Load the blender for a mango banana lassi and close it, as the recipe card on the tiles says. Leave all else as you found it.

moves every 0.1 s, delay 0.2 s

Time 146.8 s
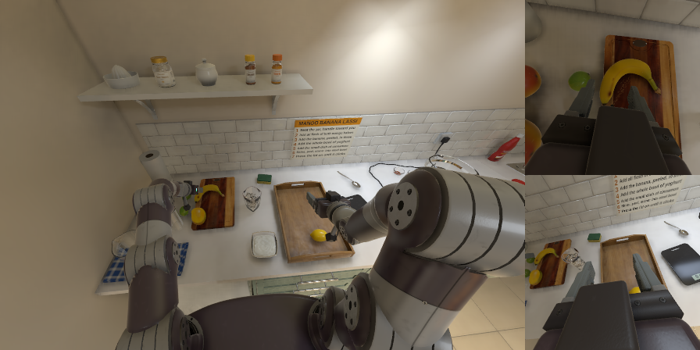C543 R552625358491547588599500510071e548538275 L403687417500576565600500499062e423599328 E494543

hold
hold
L501514509
L501529517500501500500
L501532515
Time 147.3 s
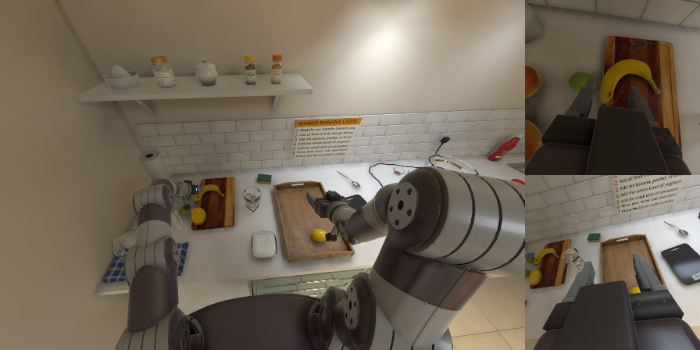C543 R552625358491547588599500510071e548538275 L403688418500575566600500500062e423600328 E494543

L500526510501501500500
L500520504
L500515500
L501508498
hold
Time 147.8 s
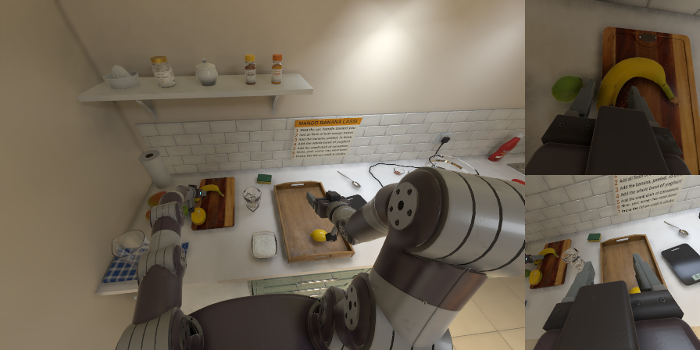C543 R552625358491547588599500510071e548538275 L403704423501576565600500498062e424624329 E494543

hold
L500499499500500500486
L500499499
hold
hold
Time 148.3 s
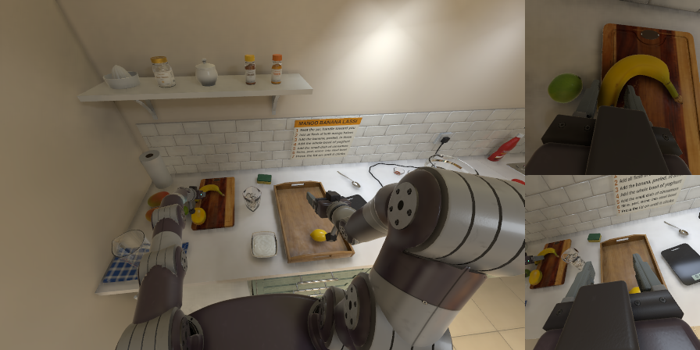C543 R552625358491547588599500510071e548538275 L403704423501576565600500498048e424625329 E494543

L501499498500500500490
hold
hold
L500499499500500500490
L500499499500500500490
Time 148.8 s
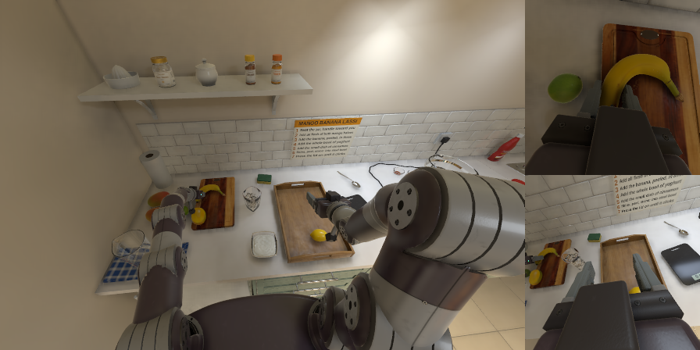C543 R552625358491547588599500510071e548538275 L403704423501576565600500498040e423625329 E494543

L500500498500500501490
L500499498500500501490
L501499498500500500490
hold
hold
